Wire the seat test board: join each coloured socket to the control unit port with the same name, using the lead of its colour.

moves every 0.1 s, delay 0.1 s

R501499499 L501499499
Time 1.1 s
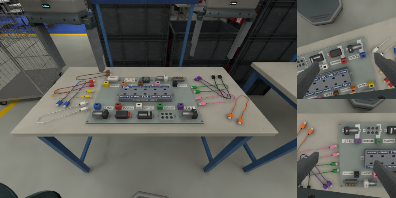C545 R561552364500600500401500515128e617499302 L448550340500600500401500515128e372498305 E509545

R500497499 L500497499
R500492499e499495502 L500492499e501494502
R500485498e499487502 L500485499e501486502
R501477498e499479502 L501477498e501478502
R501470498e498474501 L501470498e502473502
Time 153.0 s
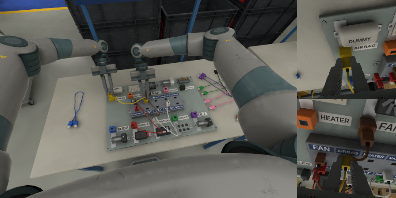C558 R498649345511581443598500518019e567567356 L444651356511579440598500519019e403559327 E489557

hold
hold
hold
R501497499500500500514 L500495498499500500514
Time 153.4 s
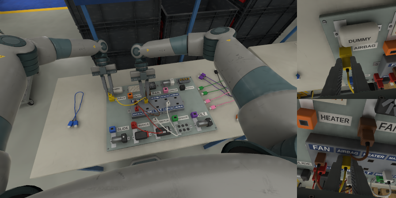C558 R498649345511582443598500518019e567567355 L444651355512579440598500519019e402559327 E489557

hold
hold
R499494501 L501493499
R498484505 L500482499
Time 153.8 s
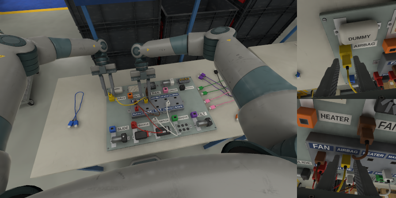C558 R498649346511582443598500518033e567567356 L444650356512579440598500519033e402558328 E489557

R498467510501501500500 L500469499501503500500
R498451514503504500500e502468504 L499461497504508501503
R498439517505506501500 L499460496507514501500
R497432516507509501500 L498463496509518501500
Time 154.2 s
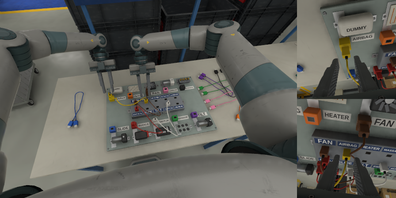C558 R497639349510583444599500516033e568562356 L444641355509580441599500514036e401553327 E489557

R498433514507509501500 L498468496511521500500
R498437511507509501500 L497470496511523500500e497464496
R499448508506508500500 L496471495512524499500
R499458506505507500500 L495471495512524498500
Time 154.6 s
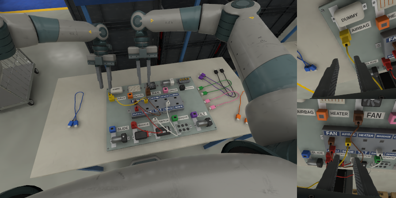C558 R496621354504586450600500508033e572548357 L443632355497586449600500495036e398541326 E489557

R500472503 L494472494512524497500
L495472494511523497503
R499493500 L494473493511523496500
L493473492511524495500
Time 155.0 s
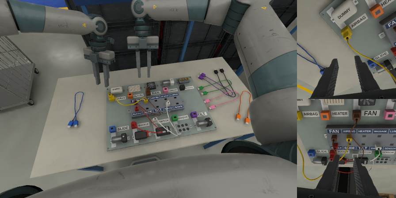C558 R496610356501588453600500502033e575541356 L441622353487592464594500466039e394530322 E489557

L491475490510524494500
L489476488510524494500
L487479486510523493500
L484482484509523493500
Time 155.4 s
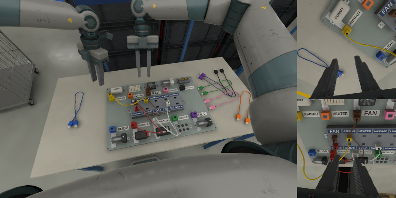C558 R496609356501588453600500502033e574541356 L438614351485597479582500443039e386523316 E489557

L483485483509523492500
L481488482508524491500
L481490482508524491500e459501463
L480493481507524490503e460505461
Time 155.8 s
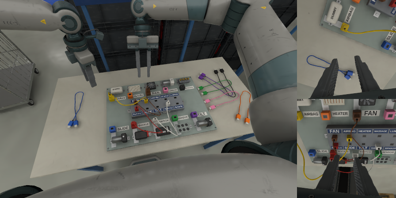C558 R496609356501588453600500502033e574541356 L433610346490599492565500424039e374520306 E489557

L480495480506523490500
L480498480505523490500
L480499480505523489500
R501499499 L480501480504524489500
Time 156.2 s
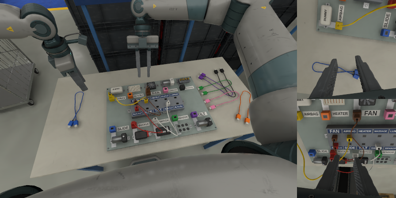C558 R496609356501588453600500502033e575541357 L426609340500600500543500410042e361522293 E489557

L480502480504524488500
L480503480503524488500
L480504481502523488500
L480505481501523488500
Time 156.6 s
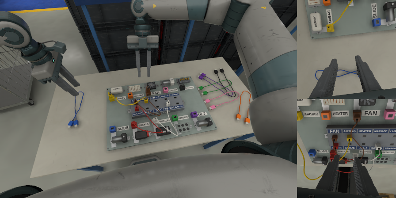C558 R496609356501588453600500502033e575541357 L420609334514599502518500402042e349529278 E489557

L481507481501523488500
L482508482500524488500e485518470
L482510482499524488500e490516478
L483512483498524488503
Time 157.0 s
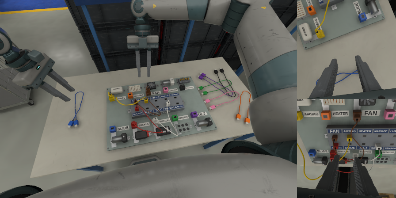C557 R496609356501588453600500502033e575541357 L414612329527596498493500400042e342536266 E489557

L484514484498524489500
L485516485497524489500
L486518486496524489500
L487520487496524489500
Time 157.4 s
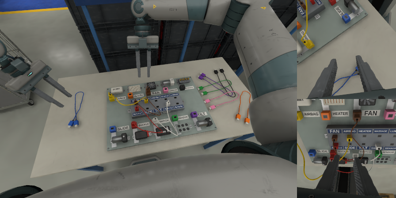C557 R496610356501588453600500502033e575541357 L408617324537592487467500406045e340541261 E489557

L489522488495524489500
L491523490494524490500
L493524491493524490500
L494524492493523491500e512513533
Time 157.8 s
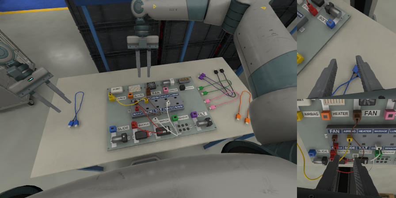C557 R496610356501588453600500502033e575541357 L404624321543586471444500417045e341546264 E489557

L494525493492523491500
L495525494492523492500
L495525494491524492500
L496525495491524493500
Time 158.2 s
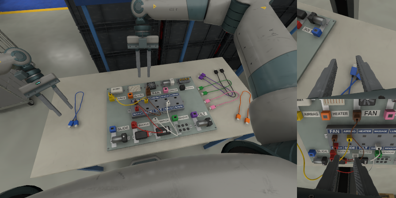C558 R496610356501588453600500502033e575541357 L402631319542579455427500432045e345551273 E489557

L496526495490524494500
L497526495490524495500
L497525496490523495500
L498523496490521496500
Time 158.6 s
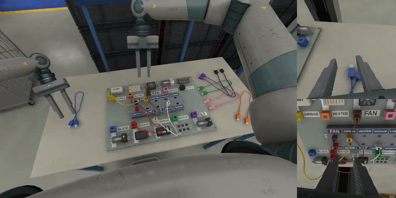C558 R496609356501588453600500502033e575541357 L401640318533570437412500453045e352558286 E489557

L498521496492517497500
L498519496495511499500
L498515497498506500500
L499509497499503500500
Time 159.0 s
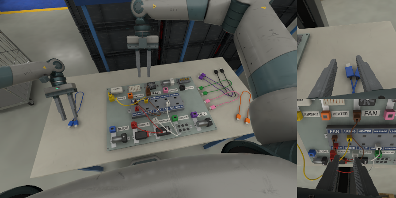C558 R496610356501588453600500502033e575541356 L399648316522562425404500472045e360565295 E489557

hold
hold
hold
hold
hold
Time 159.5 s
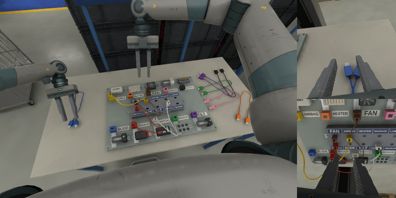C558 R496609356501588453600500502033e575541356 L399649316520562424403500474045e361566296 E489557

hold
L502499500
Le504498505
hold
L501498499
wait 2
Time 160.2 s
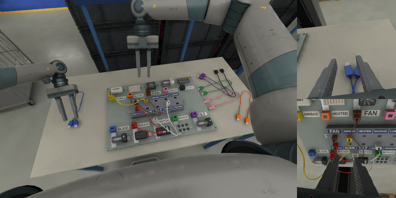C558 R496609356501588453600500502033e575541356 L399649316520562424403500474045e361565297 E489557

hold
L500501501507499503473
L499504504514498505500
L498505507519497506500
L498506508521497507500
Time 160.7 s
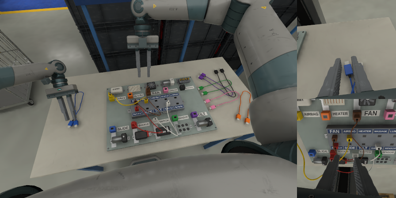C558 R496609356501588453600500502033e575541356 L399650317520566428404500474018e359564295 E489557

L498505508522497507500
L498506508523497507500
L498506508523497507500
L498506508523497507500
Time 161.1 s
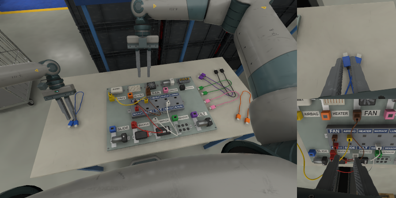C558 R496609356501588453600500502033e575541357 L398652319516582445404499470018e353559287 E489557

L498506508522497507500e486491477
L498505509522497507500e487492477
L498505509522497507500e488492478
L498506508521497507500
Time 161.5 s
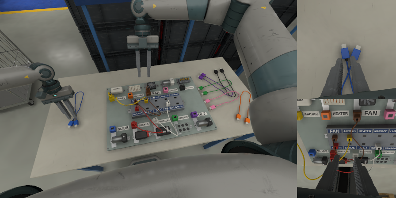C558 R496609356501588453600500502033e575541357 L397655322510594468406499467018e348556279 E489557

L500509505516498505500
L500512503
L501515501
L501516500
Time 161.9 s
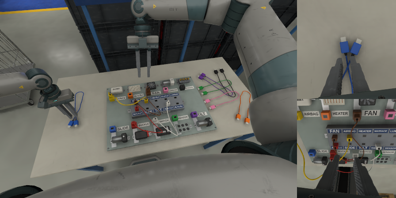C557 R496609356501588453600500502033e575541357 L396657325505599485406499465018e345555273 E489557

L501513499
L501509499
hold
hold
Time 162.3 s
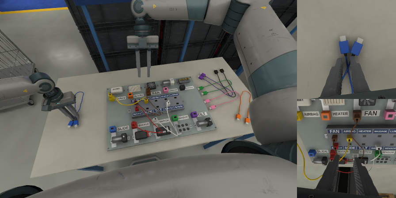C558 R496609356501588453600500502033e575541357 L396662325505599487407500464018e345558274 E489557

hold
L501501498500500500482
hold
hold
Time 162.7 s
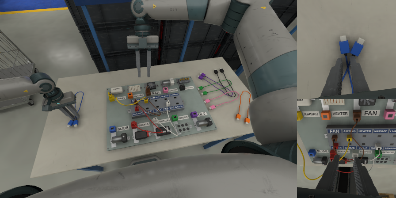C557 R496609356501588453600500502033e575541357 L396662325504599487407500464012e345558274 E489557

hold
hold
hold
L501499499500500500540
L501499499500500500540
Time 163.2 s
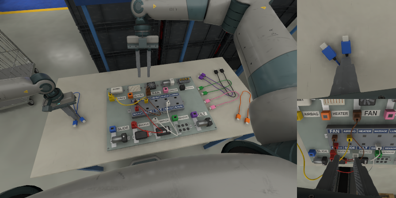C558 R496609356501588453600500502033e575541357 L396663325505599487407500464000e345558274 E489557

L501499499500500500540
L501499499500500500514
hold
hold
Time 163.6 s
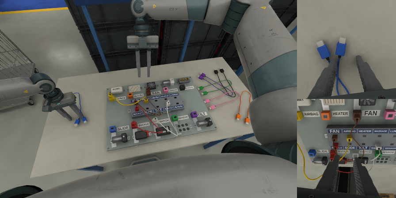C558 R496609356501588453600500502033e575541357 L396663325505599487407500464045e345558274 E489557

L501493499
L501483499
L501476499
L501476499
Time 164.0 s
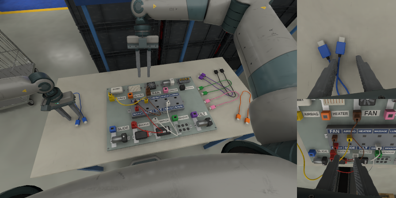C558 R496609356501588453600500502033e575541357 L396660325505599487407500464045e345557273 E489557

L501481499
hold
hold
hold
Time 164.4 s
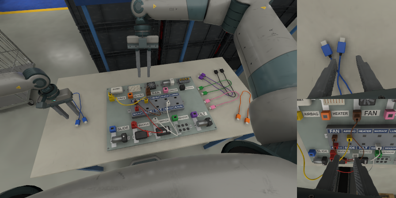C557 R496609356501588453600500502033e575541357 L396655325505599487407500464045e344555272 E489557

hold
L503498497494502499482
L504497495488504497500
L505497494483506496500
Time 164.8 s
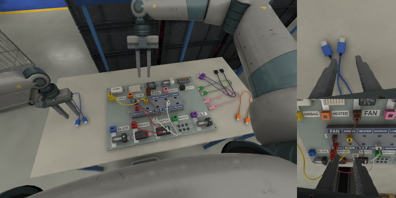C557 R496609356501588453600500502033e575541357 L396655324505599484406500465029e344555272 E489557

L505497494481507496500
L506497493481507496500
L506497492481507496500e520505534
L506497492481507496500
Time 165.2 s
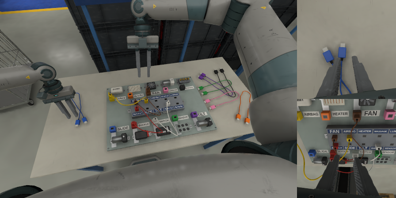C558 R496610356501588453600500502033e575541357 L397654322508593465404498472027e348556280 E489557

L505497492480507496500
L506497493480507495500
L506497492480507495500
L506497493481507495500
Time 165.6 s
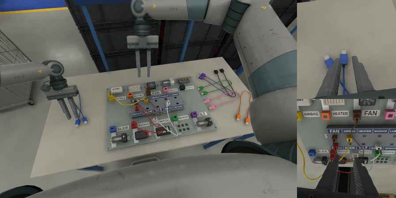C558 R496609356501588453600500502033e575541357 L399654320509583445402497480027e355558290 E489557

L506497492481507496500
L506497492481507496500
L505498493482507496500
L504503495486505497500
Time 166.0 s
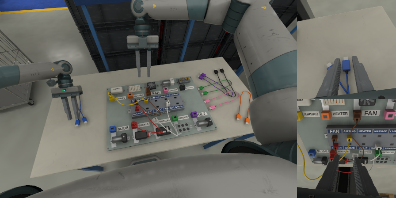C558 R496609356501588453600500502033e575541356 L400653318508569428401499488027e362563298 E489557

L502509497
L501514497
L501515498
L501513498
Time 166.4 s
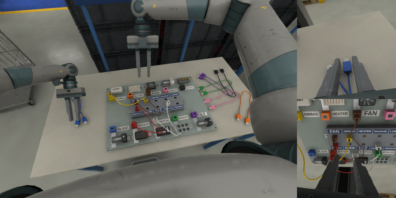C558 R496609356501588453600500502033e575541356 L401656317507562421400500492027e367569303 E489557

L501509499
hold
hold
hold
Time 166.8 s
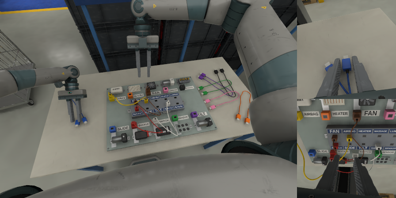C558 R496609356501588453600500502033e575541356 L401659317507562421400500492027e369571303 E489557

L501499499500501500473
hold
hold
hold
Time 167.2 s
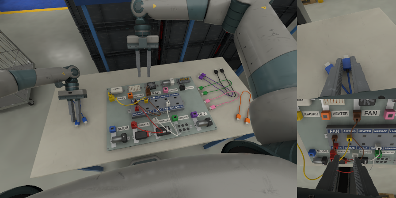C558 R496609356501588453600500502033e575541356 L401659317506562421400500492019e369571304 E489557

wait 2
L503489498502496500500e496491499
L505477496503491501500
L507460495505485501500
L509448493506480501500
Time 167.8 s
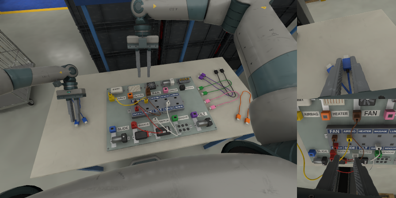C558 R496610356501588453600500502033e575541356 L401656317509563423401500488019e367569302 E489557

L510439493507477501500
L511435493507475502500e465462460
Re496501501 L512433494507475503500e468462458
L512433494506475503500e471464458
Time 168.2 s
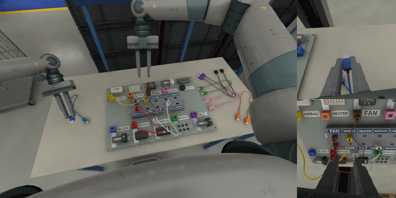C558 R496610356501588453600500502033e575541357 L404638315526570433407500464019e356558291 E489557

L512433495506475503500e475466457
L511433495506475503500e478468457
L511433496506475504500
L511433497505475504500
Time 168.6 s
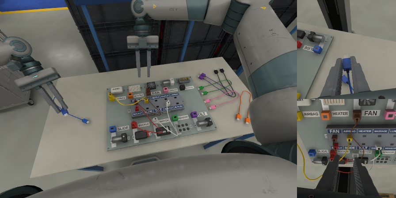C558 R496609356501588453600500502033e575541357 L408616314539575447420500440019e346545277 E489557

L510434498505475505500
L509434498504475505500
L508434499504475506500e492477468
L508433499504476506500e494475470
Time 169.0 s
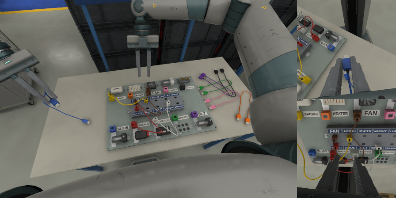C557 R496609356501588453600500502033e575541357 L410596314547581464439500421019e341537263 E489557

L508433500504476506500e497474475
L507435500503476506500
L507439500502475507500
L505445501502475507500
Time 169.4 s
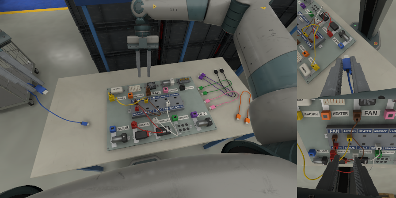C557 R496610356501588453600500502033e575541357 L412576314548585480462500407019e339530254 E489557

L504451502502475507500
L503456504501475507500
L503458506501475508500e506476497
L503459508500475508500e508472501
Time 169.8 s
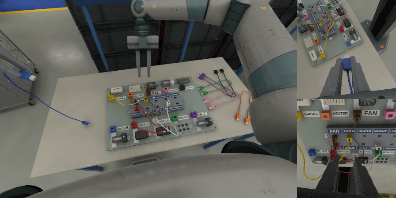C557 R496610356501588453600500502033e575541357 L413560315545589495489500401019e340524249 E489557

L504458510500475508500e510469504
L505457511499475508500e512468508
L508459511499476508500e515466511
L511463512498476508500e517464513
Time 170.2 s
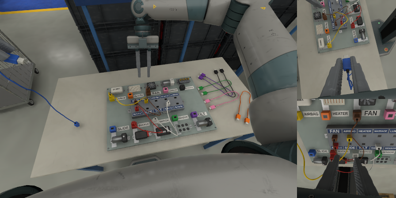C557 R496610356501588453600500502033e575541357 L414548319537593506516499401019e342515249 E489557

L516474512498475508500
L520486512498475507500
L523496512497475507500
R499499498500500500503 L524501512497475507500
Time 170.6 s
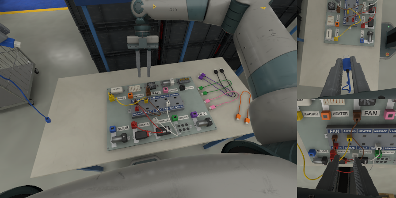C557 R496610356501588453600500502033e575541357 L418540323526596512542500409019e348504253 E489557

R490500495 L524502512496475507500
R478501490500501500500 L524503511496475506500
R461502483499502500500 L524503511496475506500e528470522
R446503478499502500504 L523504510495476505500e530470522
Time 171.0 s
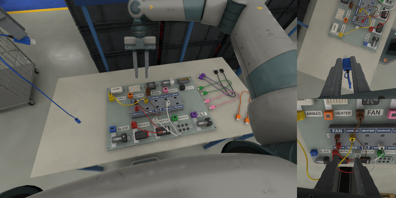C557 R493610355501588453600499501036e572541357 L424541326517598513563500422019e354495259 E489557

R436503474498502501500 L521503509494476505500
R432504472498502501500 L520503509494475504500
R431505471498503501500 L517504508494475504500
R431507471498503500504 L514505507494475504500
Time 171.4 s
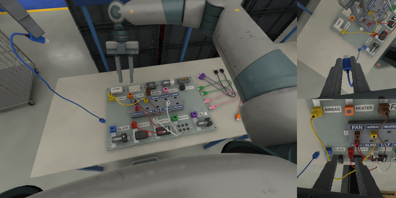C557 R472611347500587451600499499040e557543358 L432542330507599510583499444019e364486266 E489557

R431509471 L508508506493475504500
R431512471499502501500 L504513504493476503500
R434519472499503501500 L500523502494479502500e511498515
R439528475498503501500 L498532501495484502500e505503513
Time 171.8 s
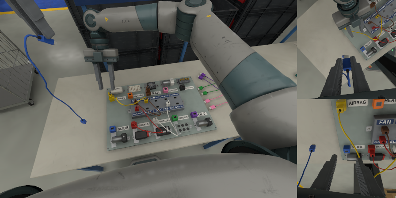C558 R450614338499586449600499497044e536546356 L434545332502600503595499469019e371481271 E489557

R451538479 L498536500497490501500e501507512
R463542484499502501500 L500535500
R476540489499502501500 L501530499
R485532492 L502523499
